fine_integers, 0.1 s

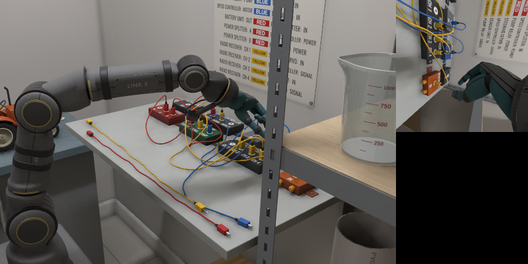R 525 -248 138, 26 -66 -70, 94 35 2, 9, tips 12 24 105, 13 55 105, 5 36 62. Base. Camera -134 -864 511, 56 73 -39, 80 -61 0
52514,-24760,13831,13889,19822,-5596,945,1239,2370,10455,1290,5508,10541,508,3641,6221,0,0,0

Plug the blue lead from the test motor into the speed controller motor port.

46538,-28847,12025,14423,19550,-5923,915,1255,2366,10458,1282,5480,10538,499,3650,6243,-2,-7,-5
